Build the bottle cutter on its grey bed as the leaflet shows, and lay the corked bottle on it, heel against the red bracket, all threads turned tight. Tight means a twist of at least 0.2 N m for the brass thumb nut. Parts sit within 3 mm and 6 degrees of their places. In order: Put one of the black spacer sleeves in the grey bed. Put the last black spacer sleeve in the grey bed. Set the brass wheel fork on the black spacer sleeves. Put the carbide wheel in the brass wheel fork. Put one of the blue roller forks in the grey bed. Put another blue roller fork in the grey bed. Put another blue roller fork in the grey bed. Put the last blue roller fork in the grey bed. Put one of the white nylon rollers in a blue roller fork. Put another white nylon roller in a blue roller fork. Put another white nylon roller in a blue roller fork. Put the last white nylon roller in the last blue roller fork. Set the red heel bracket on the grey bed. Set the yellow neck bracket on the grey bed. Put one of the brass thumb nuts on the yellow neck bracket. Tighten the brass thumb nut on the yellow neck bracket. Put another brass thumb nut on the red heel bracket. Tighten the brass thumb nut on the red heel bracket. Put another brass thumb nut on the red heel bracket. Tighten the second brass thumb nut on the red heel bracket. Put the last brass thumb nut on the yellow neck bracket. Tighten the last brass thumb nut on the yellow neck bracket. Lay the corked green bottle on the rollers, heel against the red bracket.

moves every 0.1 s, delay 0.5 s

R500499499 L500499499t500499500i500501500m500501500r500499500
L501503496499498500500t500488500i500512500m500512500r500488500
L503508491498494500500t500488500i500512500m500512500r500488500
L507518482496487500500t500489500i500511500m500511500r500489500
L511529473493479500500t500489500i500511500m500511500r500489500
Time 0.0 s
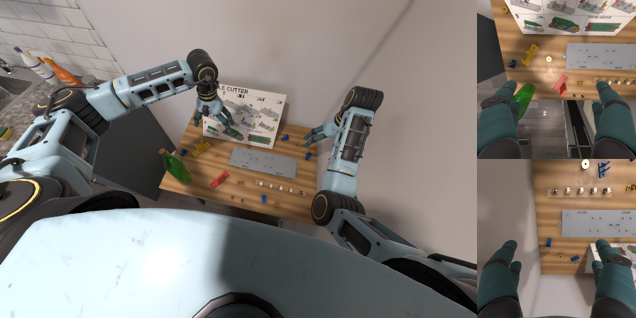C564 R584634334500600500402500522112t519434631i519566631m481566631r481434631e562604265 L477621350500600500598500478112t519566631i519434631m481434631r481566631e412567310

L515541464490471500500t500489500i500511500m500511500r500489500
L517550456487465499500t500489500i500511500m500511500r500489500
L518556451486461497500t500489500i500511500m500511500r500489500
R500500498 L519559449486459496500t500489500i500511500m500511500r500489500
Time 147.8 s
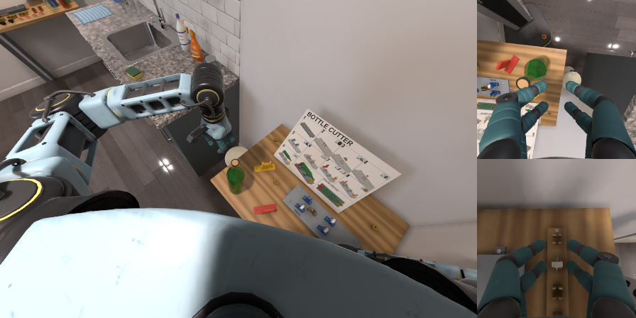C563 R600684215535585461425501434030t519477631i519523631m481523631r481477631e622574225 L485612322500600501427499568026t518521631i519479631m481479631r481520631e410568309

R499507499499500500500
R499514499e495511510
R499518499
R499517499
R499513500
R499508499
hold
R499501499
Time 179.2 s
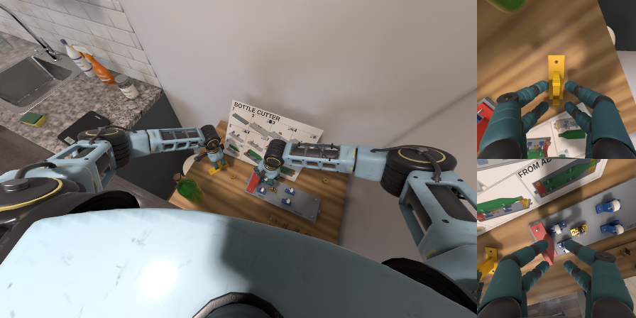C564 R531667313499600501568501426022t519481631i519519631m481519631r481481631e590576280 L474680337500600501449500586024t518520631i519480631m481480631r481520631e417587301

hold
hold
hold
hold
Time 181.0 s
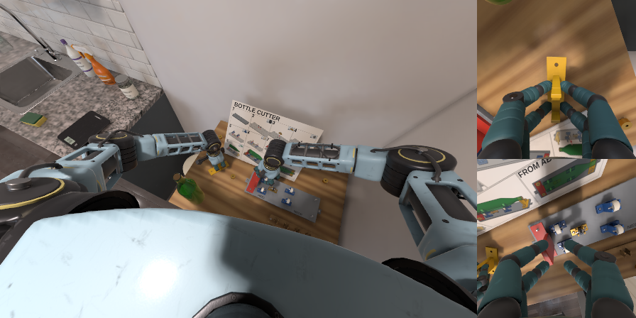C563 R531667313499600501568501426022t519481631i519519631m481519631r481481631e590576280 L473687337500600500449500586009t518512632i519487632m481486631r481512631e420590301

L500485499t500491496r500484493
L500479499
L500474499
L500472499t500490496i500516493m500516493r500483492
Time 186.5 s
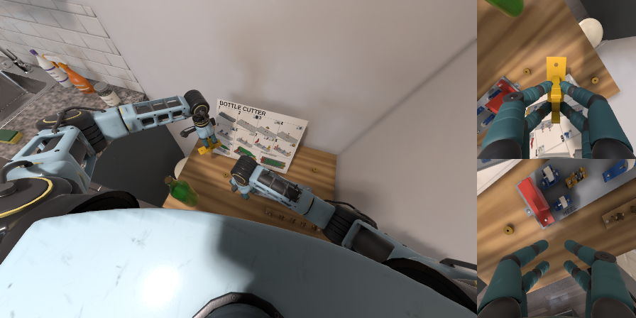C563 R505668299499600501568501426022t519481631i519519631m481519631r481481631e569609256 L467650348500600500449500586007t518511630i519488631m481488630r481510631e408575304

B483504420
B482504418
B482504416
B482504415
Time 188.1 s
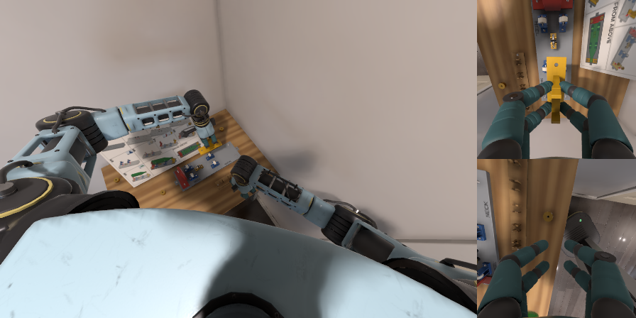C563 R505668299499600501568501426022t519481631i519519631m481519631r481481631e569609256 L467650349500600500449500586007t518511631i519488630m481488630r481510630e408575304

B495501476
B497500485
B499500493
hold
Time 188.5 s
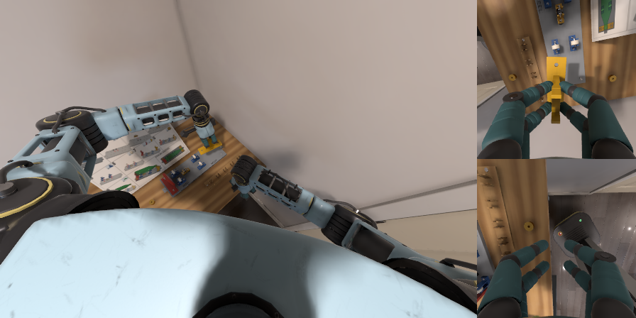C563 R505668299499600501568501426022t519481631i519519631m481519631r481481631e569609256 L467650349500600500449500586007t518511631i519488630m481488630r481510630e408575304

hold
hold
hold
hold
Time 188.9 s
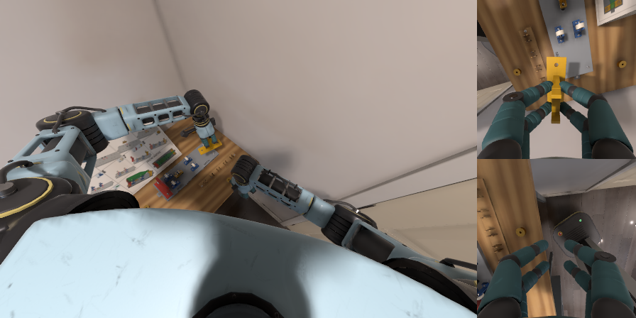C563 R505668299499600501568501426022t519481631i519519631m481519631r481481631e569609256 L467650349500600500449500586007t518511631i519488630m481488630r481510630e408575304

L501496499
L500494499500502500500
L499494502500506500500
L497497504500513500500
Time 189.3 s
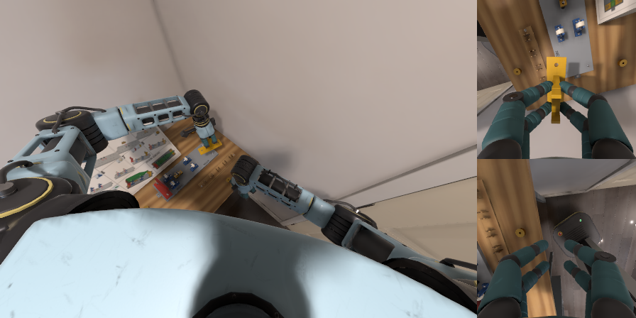C564 R505668299499600501568501426022t519481631i519519631m481519631r481481631e569609256 L467650349500600500449500586007t518511631i519488630m481488630r481510630e408575304

L495505508500522500500
L493515511500531500500
L491524515500539501500
L489531517501544501500
L488535519501546500500
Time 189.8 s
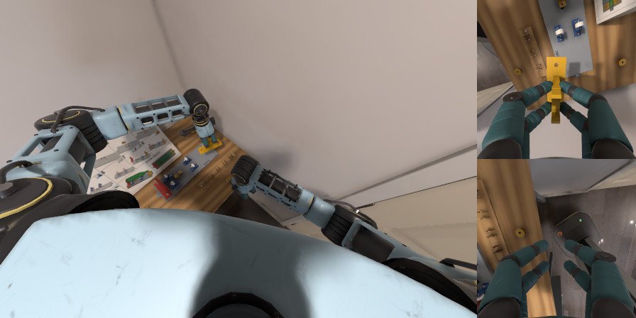C563 R505668299499600501568501426022t519481631i519519631m481519631r481481631e569609256 L467649349500600500450500587007t518511631i519488630m481488630r481510630e407574304

L488537519501547500500
L488537518501547500500
L488536517501545500500
L490533514502538500500
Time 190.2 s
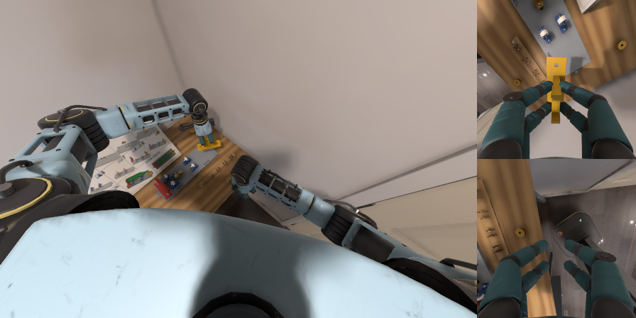C563 R505668299499600501568501426022t519481631i519519631m481519631r481481631e569609256 L464653353500600500479500598007t518511631i519488630m481488630r481510630e409575305

L492528511502530500500
L495521507502520501500
L497515503501512501500
hold
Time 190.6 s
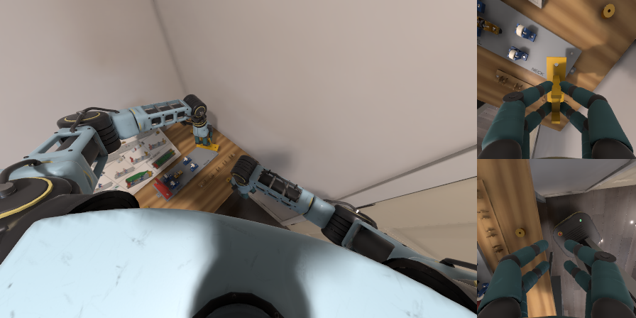C564 R505668299499600501568501426022t519481631i519519631m481519631r481481631e569609256 L461665359500600499530501595007t518511631i519488630m481488630r481510630e415578306

L500503499
L501500499
hold
hold
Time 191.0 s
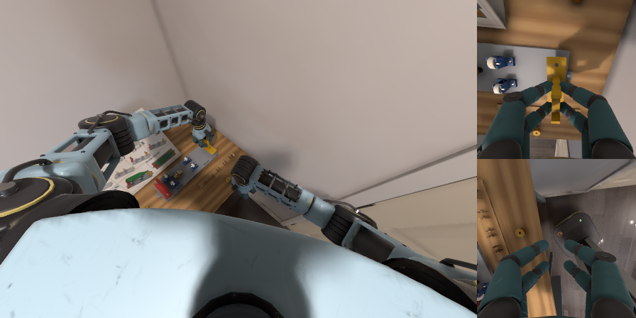C564 R505668299499600501568501426022t519481631i519519631m481519631r481481631e569609256 L457675363500600500563500578007t518511631i519488630m481488630r481510630e421582307

hold
hold
hold
hold
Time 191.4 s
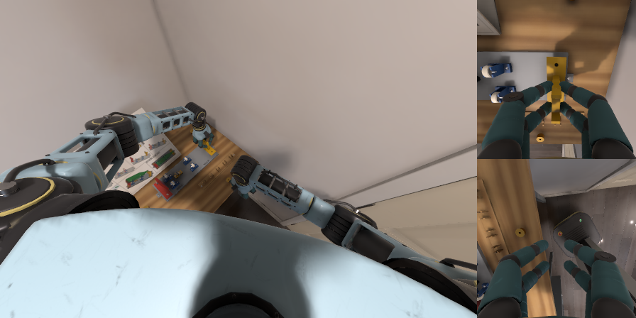C564 R505668299499600501568501426022t519481631i519519631m481519631r481481631e569609256 L457677364500600500567500574007t518511631i519488630m481488630r481510630e423583307

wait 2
L501499499501499499500
L500500500
L500501500501499499500
L500503499
L501505499
L501506498
L501507498
L500508498
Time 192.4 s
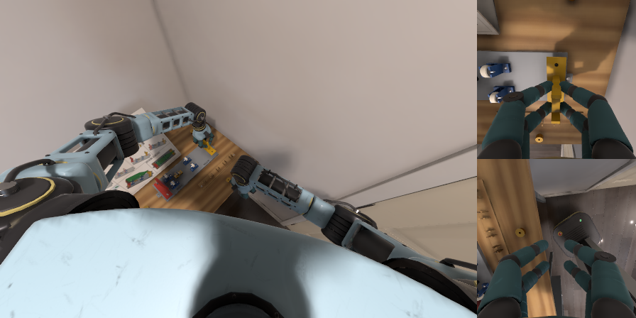C564 R505668299499600501568501426022t519481631i519519631m481519631r481481631e569609256 L457678364501600501566499575007t518511631i519488630m481488630r481510630e423583307

L500509499
L501509499
L501508499
hold
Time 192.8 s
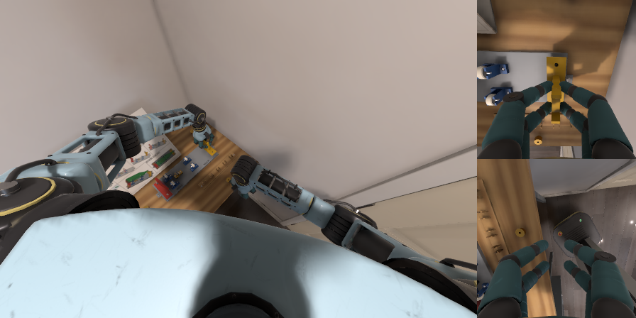C564 R505668299499600501568501426022t519481631i519519631m481519631r481481631e569609256 L457680364501600501566499575007t518511631i519488630m481488630r481510630e424584307

L501502499
hold
hold
hold
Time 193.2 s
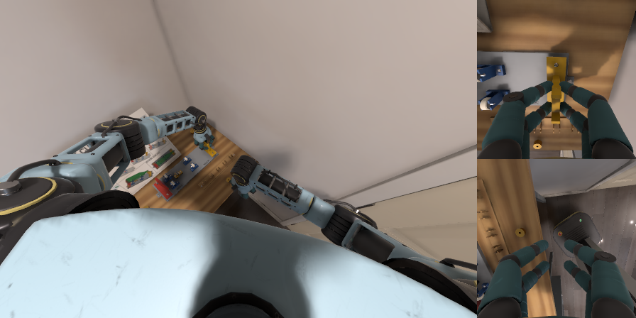C564 R505668299499600501568501426022t519481631i519519631m481519631r481481631e569609256 L457683364501600501566499575007t518511631i519488630m481488630r481510630e426585307

L501499498
Li500516493r500481490
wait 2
Lt500495498i500508497m500510496r500490496
Lt500501500i500501500m500501500r500501500
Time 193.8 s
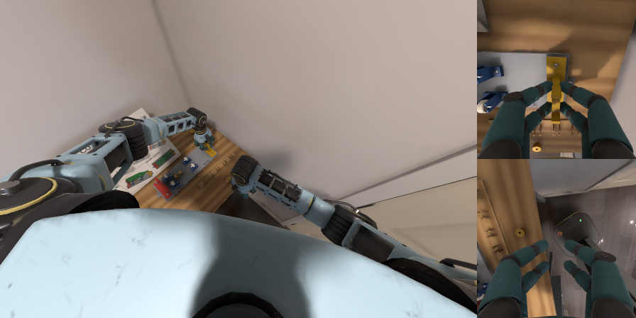C564 R505668299499600501568501426022t519481631i519519631m481519631r481481631e569609256 L457684364501600501566498575007t518511631i519488630m481488630r481510630e428586307

Lt500502500i500498500m500498500r500502500
Lt500504500i500496500m500496500r500504500
Lt500507500i500493500m500493500r500507500
Lt500507500r500507500
Lt500504500m500497500
hold
R504499498 L500497499
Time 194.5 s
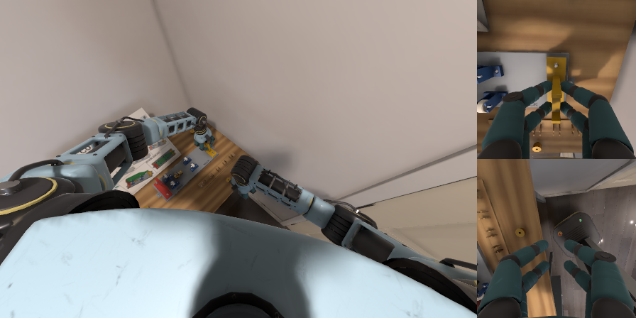C563 R505668299499600501568501426022t519481631i519519631m481519631r481481631e569609256 L457684364501600501566498575010t518513631i519487631m481486631r481512631e428586307

R509499497e509498501 L500494499
R520500494e521494503 L500488499
R532500491500500499500e535489505 L501482498
R542500489e544487501 L502476497
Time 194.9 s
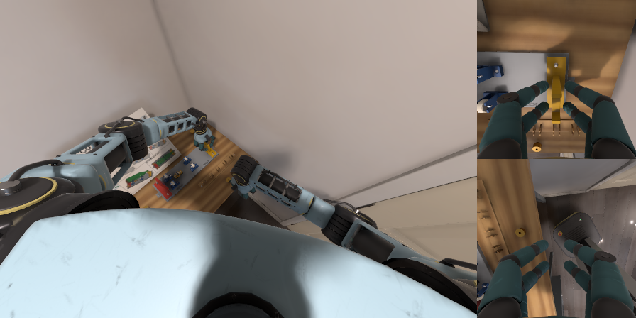C563 R505668299499600501568501426022t519481631i519519631m481519631r481481631e569609256 L457684364501600501566498575023t518520631i519480631m481480631r481519631e428586307

R547500487 L503472495
R544500488499500500500 L507475488499503500500
R535500490 L513481479499506500500
R523500493 L521492467499510500500
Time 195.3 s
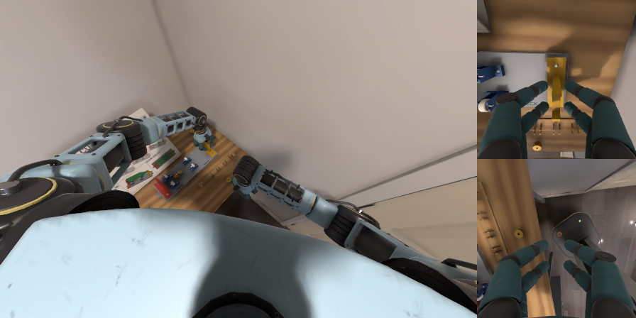C564 R507668298499600501568501427022t519481631i519519631m481519631r481481631e572608256 L457683364501600501566498575024t518520631i519480631m481480631r481520631e427585307

L528503456499513500500
R506500498 L534512447499516501500
L538517442499518500500
R501499499 L540519439499519500500
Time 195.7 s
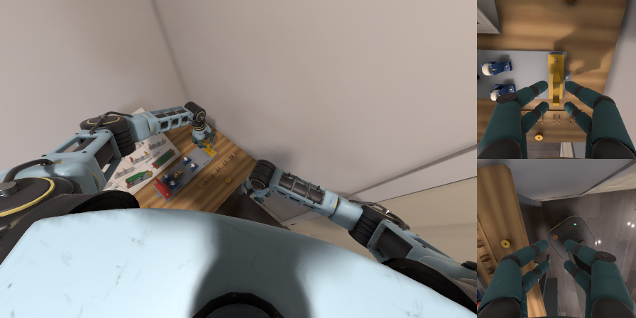C564 R520668295500600501568501426022t519481631i519519631m481519631r481481631e585604254 L458675363501600501566498575024t518520631i519480631m481480631r481520631e420582307

L540520437500519500500
L539520438500518500500
L538521441500518500500
L534520447499516500500
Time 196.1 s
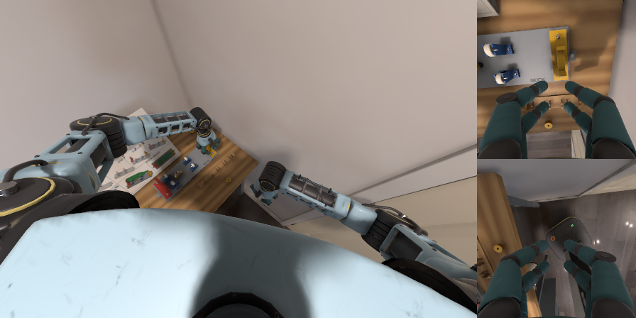C563 R526668294500600500568501426022t519481631i519519631m481519631r481481631e590603252 L466674351500600501575499566024t518520631i519480631m481480631r481520631e416582305

L528519457500513500500
L520516469500509499500
L512513481500506499500
L505509489
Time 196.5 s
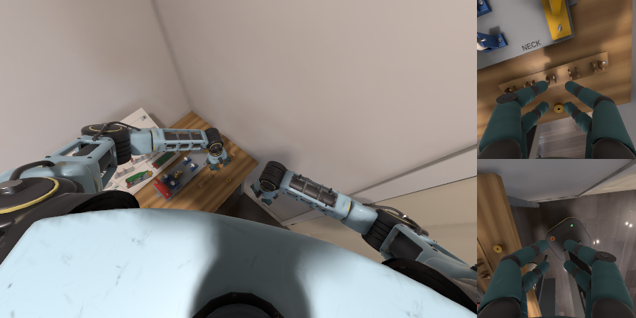C563 R526668294500600500568500426022t519481631i519519631m481519631r481481631e590603252 L478681332500600501588500548024t518520631i519480631m481480631r481520631e419586303

Le505500501
L500501498
hold
hold
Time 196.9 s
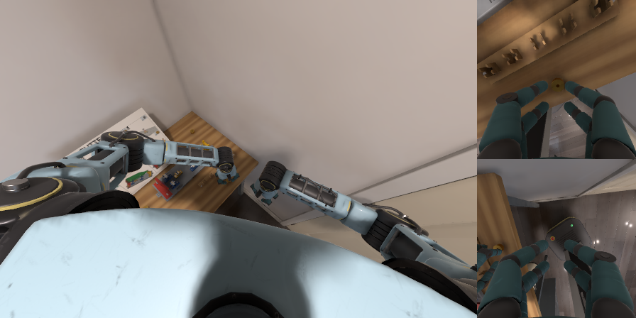C563 R526668294500600500568500426022t519481631i519519631m481519631r481481631e590603253 L488687317500600501594500534024t518520631i519480631m481480631r481520631e425592302

hold
hold
hold
hold
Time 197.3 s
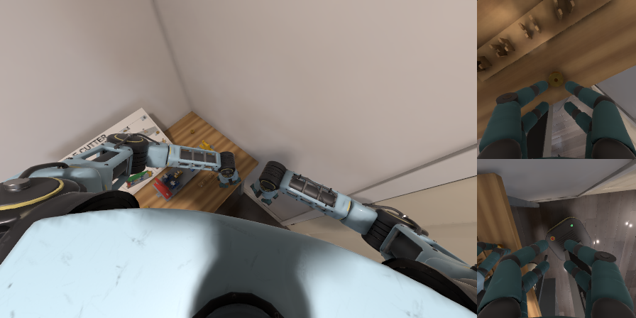C563 R526668294500600500568500426022t519481631i519519631m481519631r481481631e590603253 L489690315500600500595500531024t518520631i519480631m481480631r481520631e427593301

hold
L499500499
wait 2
L499503500t500507500i500493500m500493500r500507500
L499507500
L498512499
L498515499m500497500
L499515499
L499512499500500501500
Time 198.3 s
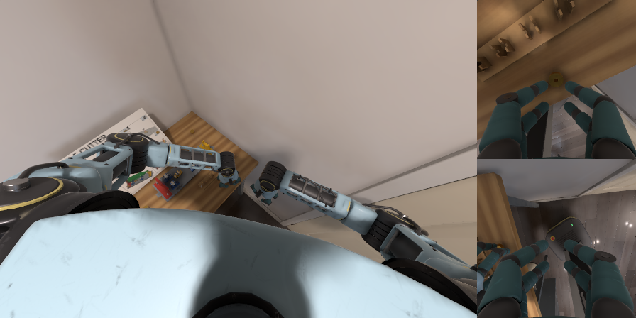C563 R526668294500600500568500426022t519481631i519519631m481519631r481481631e590603252 L489690315500600500595499531024t518520631i519480631m481480631r481520631e427592302

L500507499
hold
hold
hold
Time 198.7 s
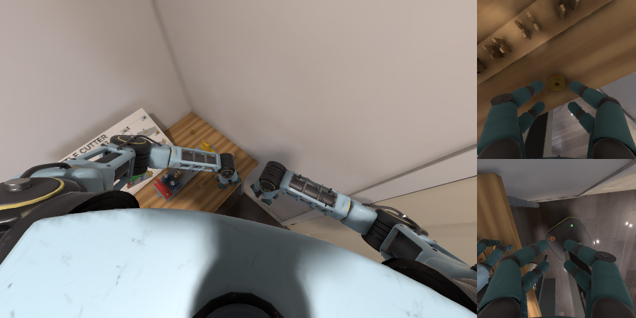C563 R526668294500600500568500426022t519481631i519519631m481519631r481481631e590603252 L489694315500600500595500531038t518527631i519473631m481474631r481527631e428594301

Lt500495500i500505500m500504500r500495500
hold
Li500505500m500504500r500495500
Lt500496500i500505500m500504500r500495500
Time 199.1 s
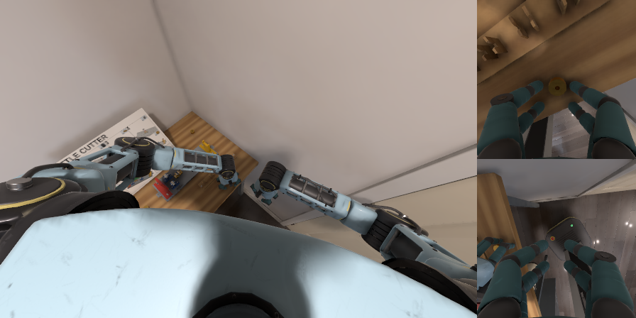C563 R526668294500600500568500426022t519481631i519519631m481519631r481481631e590603252 L488697315499600500595501531038t518527631i519473631m481473631r481527631e430595300

Lt500496500i500505500m500504500r500495500
Lt500496500m500504500
Lt500497499i500505499m500505499r500495499
Lt500490496i500517493m500515494r500484494
Lt500484493i500526488m500523489r500476489
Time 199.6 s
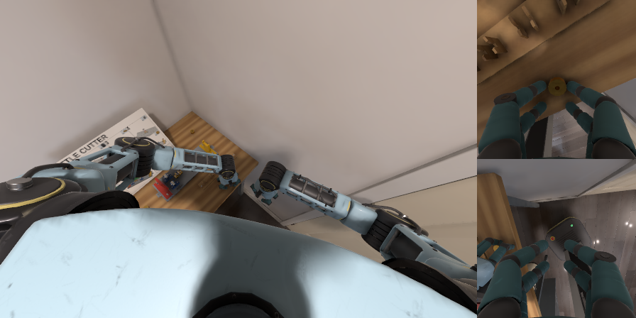C563 R526668294500600500568500426022t519481631i519519631m481519631r481481631e590603252 L489697315500600500595500531028t518522631i519478631m481477631r481522631e430595300

L499496500t500487495i500522490m500517493r500483492
L498491503500501500500i500520492m500507498r500493497
L493482510500502500500t500489497i500518494m500504500r500497499
L488474518500504500500t500491498i500516495m500502500r500499500
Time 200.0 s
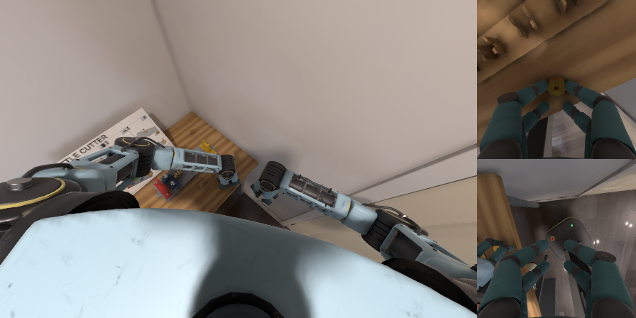C563 R526668294500600500568500426022t519481631i519519631m481519631r481481631e590603252 L489696315500600500595500531022t518519631i519481631m481482630r481516630e430595300

L479469531500506500500t500492498i500514495m500500501r500500501
L472468543500507500500t500494498i500511496m500498501r500502501
L465474554500509500500t500495498i500508497m500495501r500504501
L461481561500510500500t500497499i500506498m500494501r500506501
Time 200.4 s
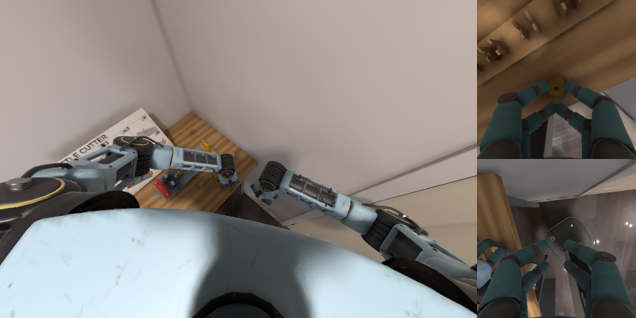C563 R526668294500600500568500426022t519481631i519519631m481519631r481481631e590603253 L488695316500600500595500531019t518518630i519482631m481493627r481505626e429595300

L461491561500510500500t500497500i500505499m500494502r500506502
L464499557500508500500i500506498m500497501r500503501
L471506545500506500500t500494498i500509497m500502499r500498499
L478509532501505500500m500502499r500498499
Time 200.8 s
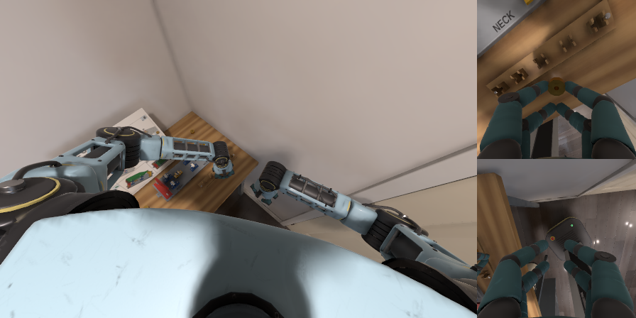C563 R526668294500600500568500426022t519481631i519519631m481519631r481481631e590603253 L481686326500600500597500525020t518518631i519482631m481492628r481507628e423589303

L487510519t500496499i500507498m500501500r500499500
L494509509m500499501r500501501
Li500508497m500500501r500500501
Li500507498
